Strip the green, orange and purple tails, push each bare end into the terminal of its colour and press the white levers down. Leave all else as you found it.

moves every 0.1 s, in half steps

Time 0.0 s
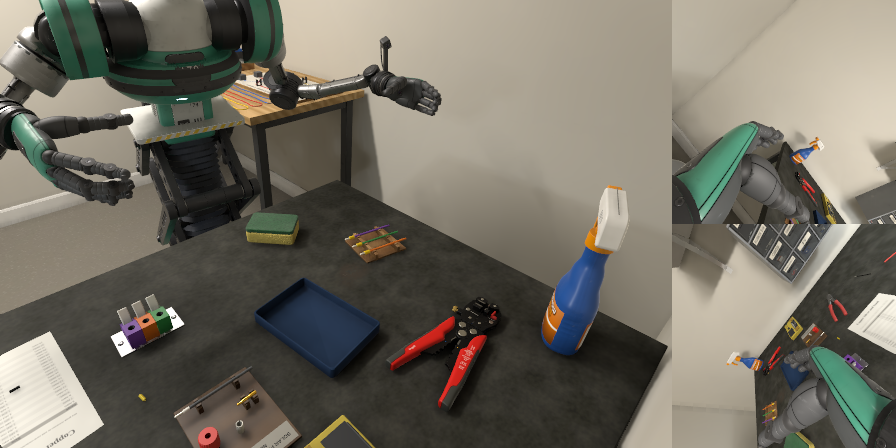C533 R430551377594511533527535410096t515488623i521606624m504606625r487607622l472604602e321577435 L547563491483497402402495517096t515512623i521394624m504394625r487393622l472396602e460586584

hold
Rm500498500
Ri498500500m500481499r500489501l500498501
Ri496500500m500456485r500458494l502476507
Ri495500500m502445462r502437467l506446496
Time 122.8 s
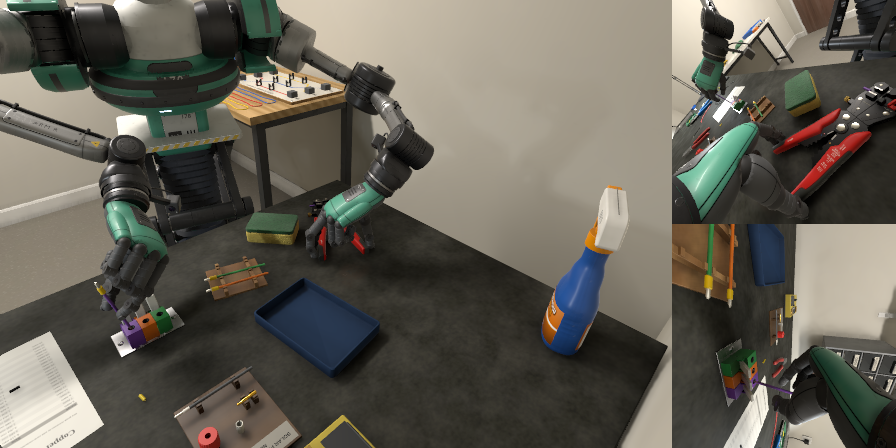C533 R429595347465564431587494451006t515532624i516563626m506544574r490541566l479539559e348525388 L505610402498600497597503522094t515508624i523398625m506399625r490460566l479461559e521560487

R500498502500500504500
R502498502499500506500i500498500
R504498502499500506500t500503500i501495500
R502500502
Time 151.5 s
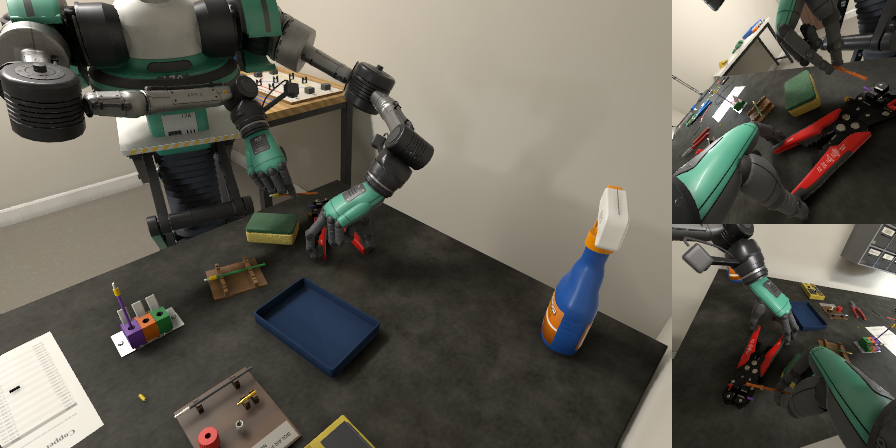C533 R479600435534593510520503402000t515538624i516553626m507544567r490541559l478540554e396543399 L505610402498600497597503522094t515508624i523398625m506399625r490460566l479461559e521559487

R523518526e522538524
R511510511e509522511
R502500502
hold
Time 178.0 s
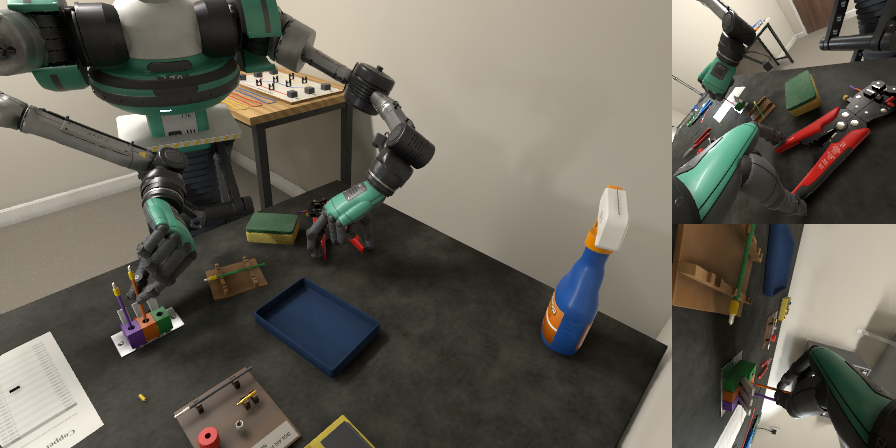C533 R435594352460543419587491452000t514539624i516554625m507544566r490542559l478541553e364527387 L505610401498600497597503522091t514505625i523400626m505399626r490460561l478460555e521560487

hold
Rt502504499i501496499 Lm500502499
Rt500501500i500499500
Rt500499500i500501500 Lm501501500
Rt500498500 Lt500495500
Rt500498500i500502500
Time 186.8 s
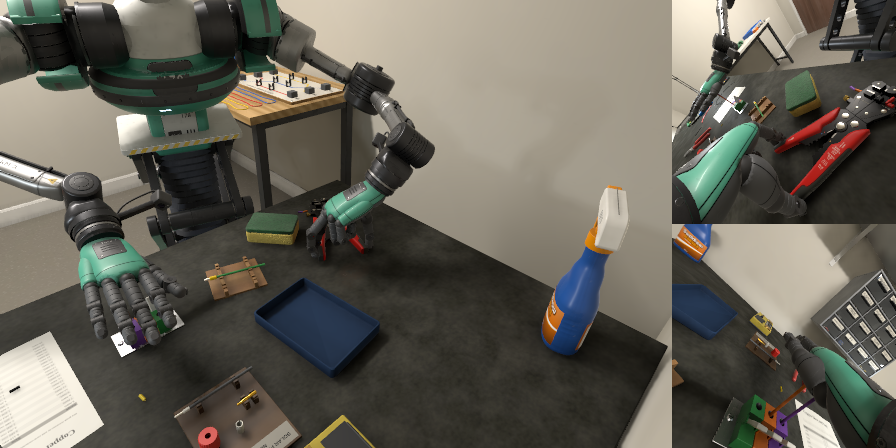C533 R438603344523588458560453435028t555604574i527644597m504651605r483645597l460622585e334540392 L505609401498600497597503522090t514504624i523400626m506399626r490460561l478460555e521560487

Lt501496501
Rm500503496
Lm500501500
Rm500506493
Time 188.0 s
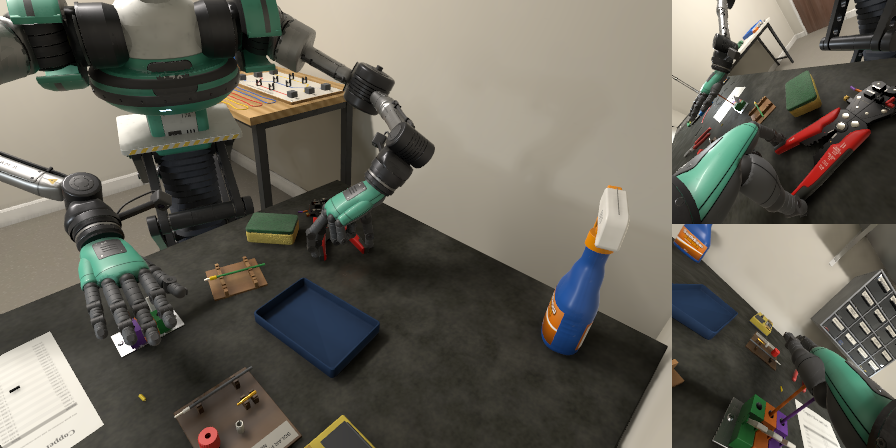C533 R438603344523588458560453435028t555604574i527644597m504650606r483645597l460622585e334540392 L505609401498600497597503522090t515505624i523401626m506399626r490460561l478460555e521560487

Li501501500m500499500
Rm500499500 L500502500i501500499
Li501499499
Rm500503495
Li500498499
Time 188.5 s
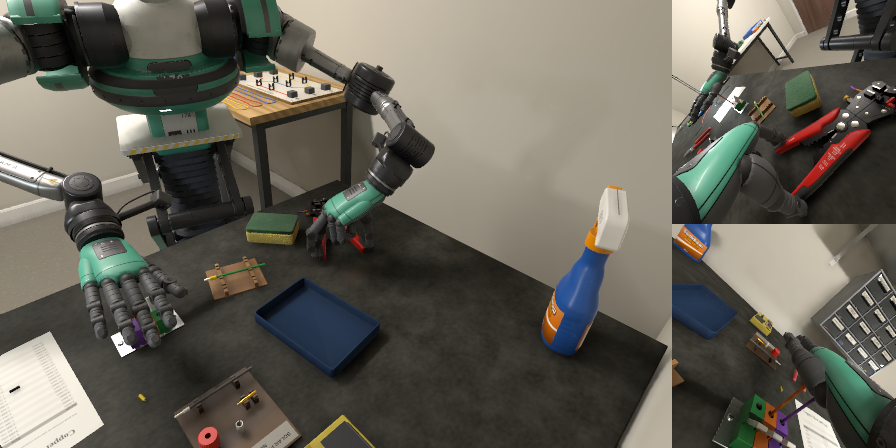C533 R438603344523588458560453435027t555604574i527644597m504648609r483645597l460622585e334540392 L505609401498600497597503522090t515505624i524401626m505399626r490460561l478460555e521560487

Li500497499
Li501496498
Li501496498
Lt500495501i501496498
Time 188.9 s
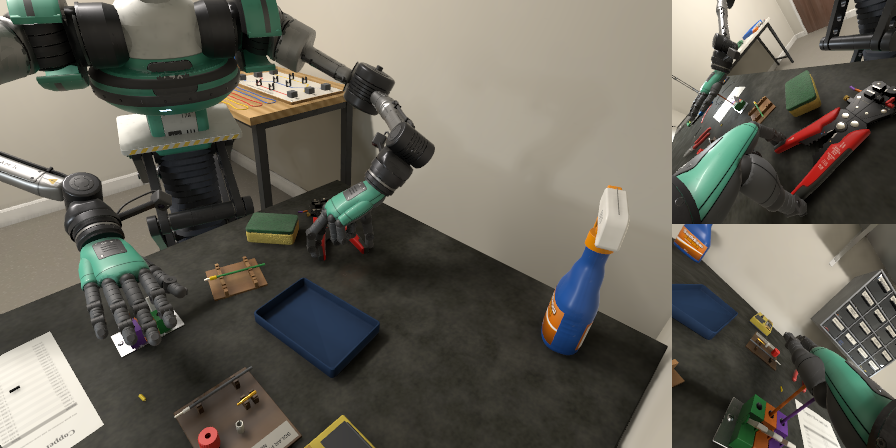C533 R438603344523588458560453435028t555604574i527644597m504650606r483645597l460622585e334540392 L505609402498600497597503522091t515504624i524399626m506398626r490460561l478460555e521560487

R500510500m500499500
R498514500m500503496 Li500496498
R498518500 Li500496498m501501500
R498518498 Li500496498m501502500
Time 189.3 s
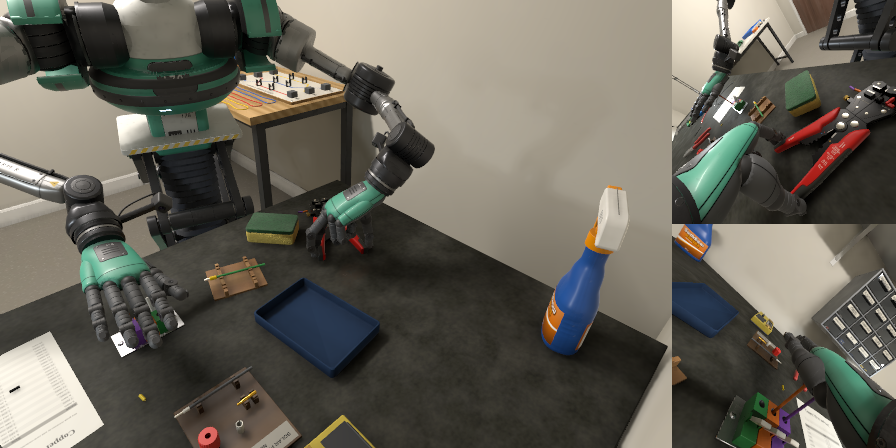C533 R438605344523588458560453435027t555604574i527644597m504650607r483645597l460622585e334540392 L505609402498600497597503522091t514504625i524398626m506398625r490460561l478460555e521560487

R498518498 Li500496498
R498518500 Li500496498
hold
R498512500 Li501495498m500502501
hold
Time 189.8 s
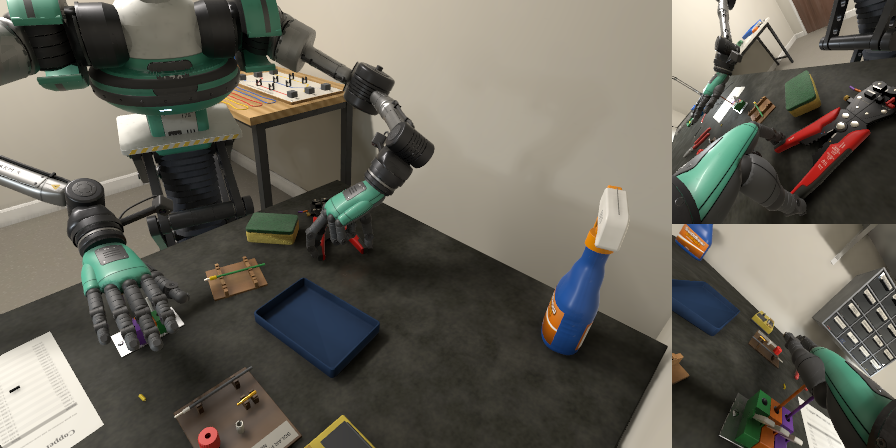C533 R438605344523588458560453435028t555604574i527644597m504650606r483645597l460622585e335541392 L505609402498600497598503522091t514503625i524398625m506398626r490460561l478460555e521560487

Lt501496501i500498500
Li500502500m499503500
R498506500 Li499504501
R498486500
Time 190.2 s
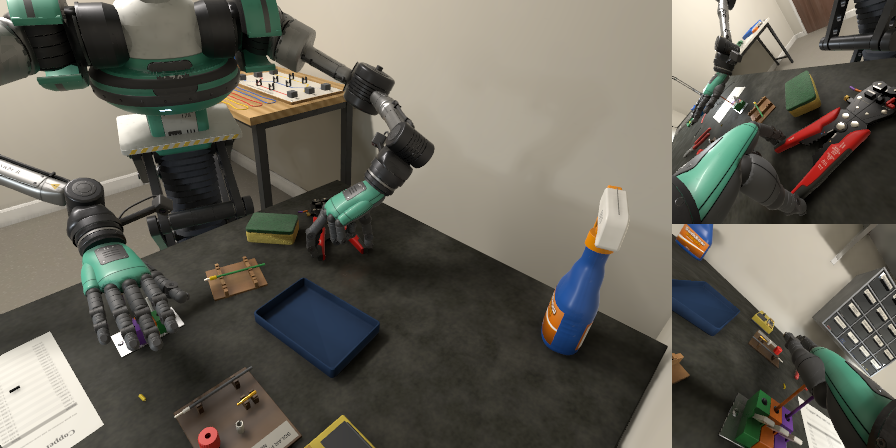C533 R438605344523588458560454435028t555604574i527644597m504650606r483645597l460622585e335541392 L505609402498600497598503522090t514504625i524399626m506398626r490460561l478460555e521560487

R503464506502500498500 Lt502496500m500503500
R513448527512502495500 Li500503501
R525450554523504492500e502468496
R536458577535506489500 Lt501496501i500504501
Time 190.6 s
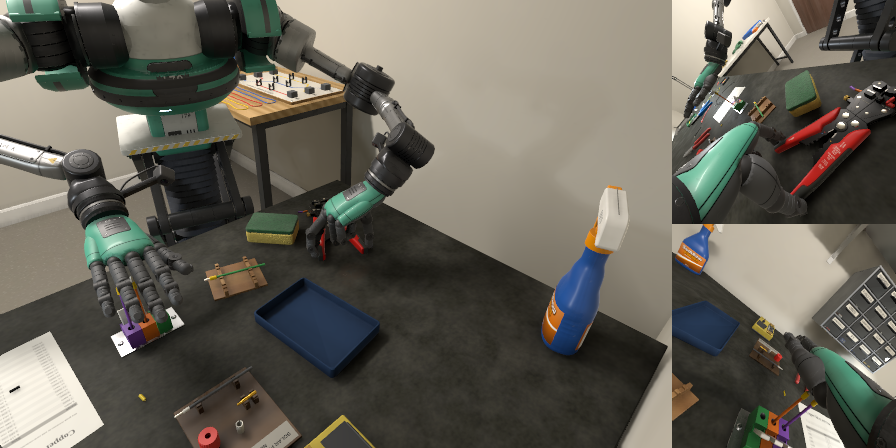C533 R441596351526591467557459429028t555604574i527644597m504650606r482645597l460622585e333537392 L505609401498600497598503522090t515504624i524399626m506399625r490460561l478460555e521560487

R541470589543508486500
R541488589551510485500
R536504579555510485500 Lt500495501i500504501
R533514569555510483500e516508496
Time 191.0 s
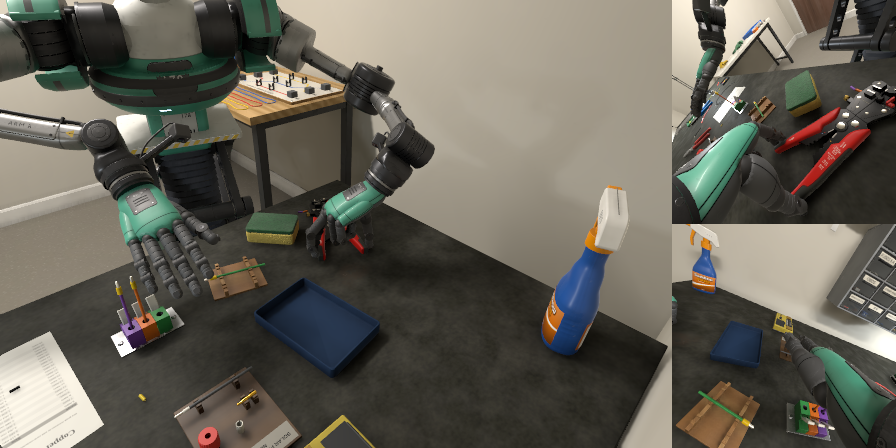C533 R449595370535594499548481414028t555604574i527644597m504650606r483645597l460622585e337536390 L505609401498600497598503522090t515505624i524400626m506399625r490460561l478460555e521560487

R528518562549510483500e514508497
R521518546539508488500 Li500504501
R513514533527504491500 Li500505501
R508504515514502495500
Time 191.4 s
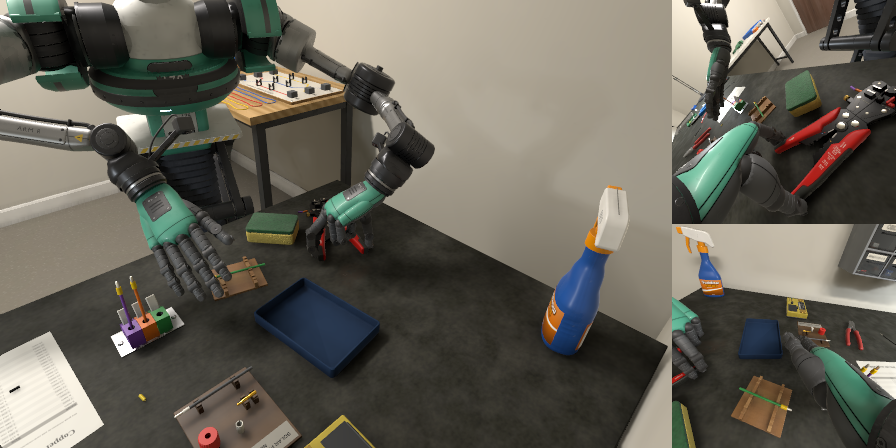C533 R454598379542588520543500410028t555604574i527644597m504650606r483645597l460622585e339537390 L505609401498600497597503522090t515504624i524400626m506399625r490460561l478460555e521560487

Lm499502501
Lt499495501i499506501
Li499507502
Li499508502
Li500509502m500501500
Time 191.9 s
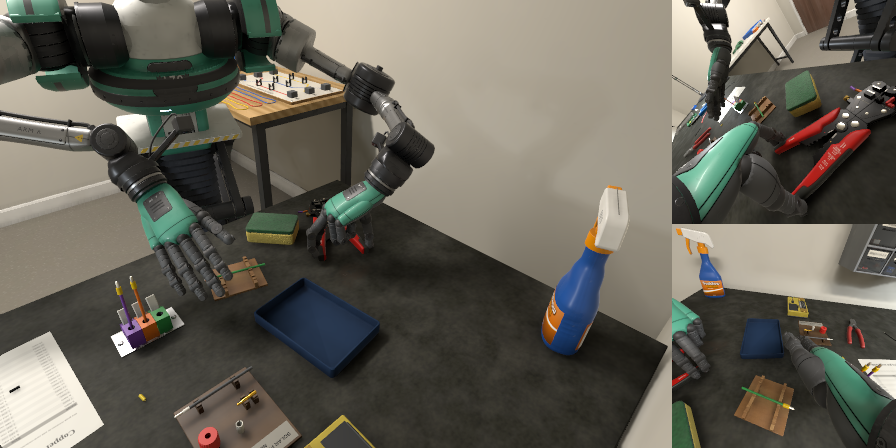C533 R454598380543588520543500410028t555604574i527644597m504650606r483645597l460622585e339538390 L505609401498600497597503522090t515505625i523401626m505400626r490460561l478460555e521560487

R500502500 Li500509502
Li500509501m501500500
hold
hold
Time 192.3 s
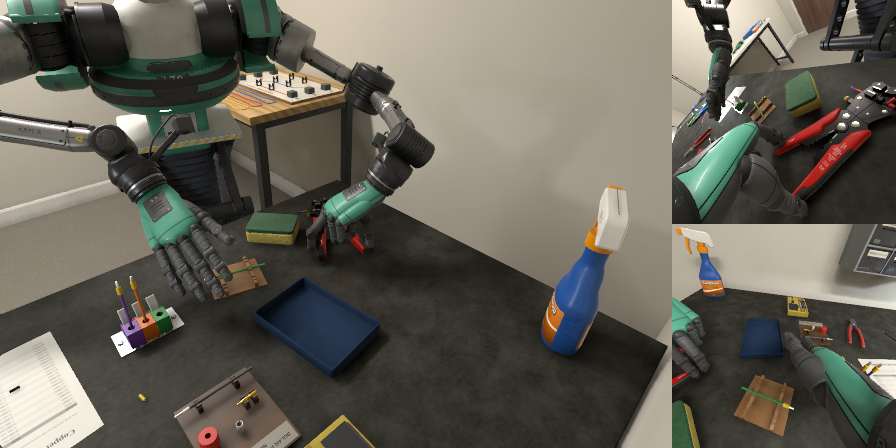C533 R454598380543588520543500410028t555604574i527644597m504650606r483645597l460622585e339538390 L505609401498600497597503522089t515506624i523403627m506400626r490460561l478460555e521560487

Lt499494501m500499500
Li500510502
Li500511502
Rt505497502i499498503m500500499 Li499512502
Rt520478513i495489511m499476515r500489510l500498502 Li499513502
Rt520449532i491476521m499427515r502447523l503479515
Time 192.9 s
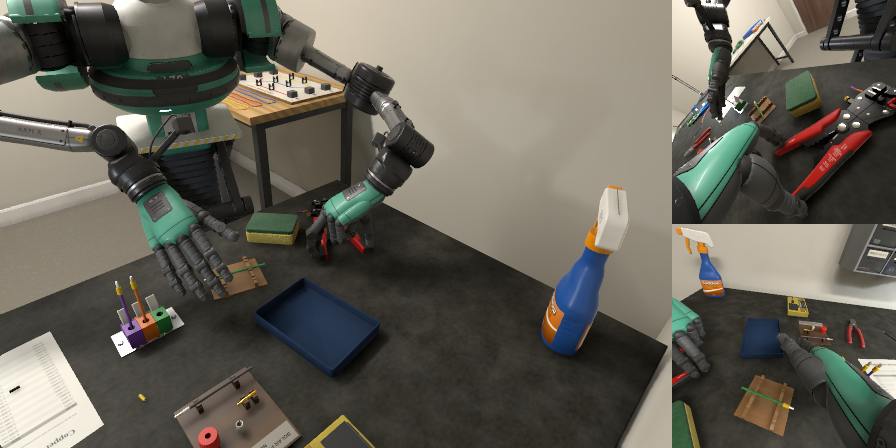C533 R454598380543588520543500410028t569592582i523637604m504634619r483637605l460621587e339538390 L505609401498600497597503522089t515506624i523405627m506399626r490460561l478460555e521560487

Rt496423544i491473520m501402480r506407501l512437513
Rt451411537i493473515m503426451r507414459l518422481
Rt446434519i497484508m502470455r505453451l513445459
Rt458462502r502489470 Lt499493501
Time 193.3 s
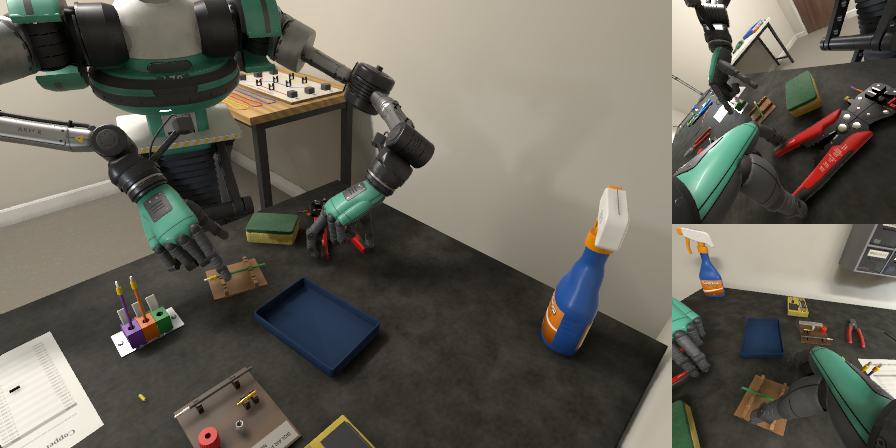C533 R454598380543588520543500410057t535503626i515606624m506544580r490541578l476540575e339538390 L505609401498600497597503522089t515506624i523405627m506399626r490460561l478460555e521560487

Rt482484497l504499485
Rt491494498r500500495 Li500510501
Rt496501500i500493502r500501496l501500498
Rt498508501i500487502
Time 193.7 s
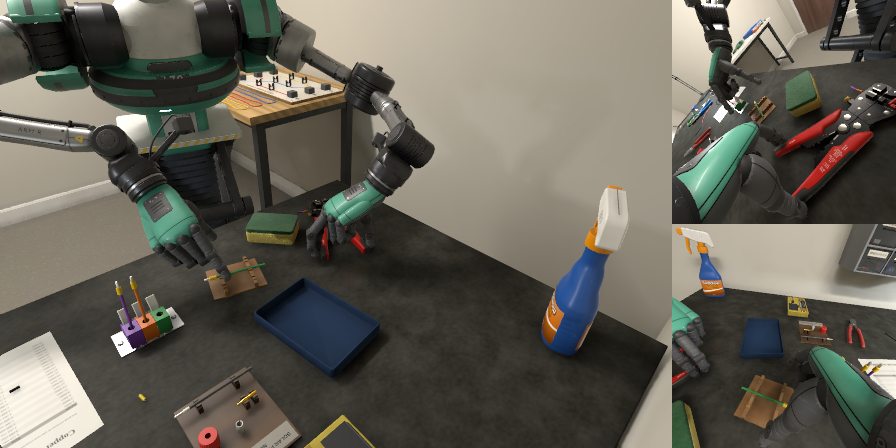C533 R454598380543588520543500410068t515490624i515601625m506544575r490540567l479539560e339538390 L505609401498600497597503522089t514507624i523406627m506399626r490460561l478460555e521560487

Rt500512501i500484501
Rt500513500i500488500
Rt500511500i500490500
Rt500512500i500488500
